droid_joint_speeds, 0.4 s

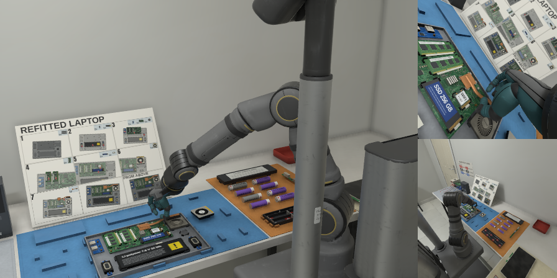R joints -35 13 10 117 -50 26 71, 410 287 30, 0 0 -100, 97 25 0, 7, tips 15 25 90, 15 53 91, 5 37 62. Torso joints 424. Base. Camera -607 621 637, 85 -41 -34, -44 -90 -2

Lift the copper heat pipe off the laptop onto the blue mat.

[-0.09, 0.14, -0.08, -0.03, -0.21, -0.07, 0.24, 0.91, 0.000, 0.000, 0.000, 0.000, 0.000, 0.000, 0.000, 0.000, 0.000, 0.000, 0.000, 0.000, 0.000]
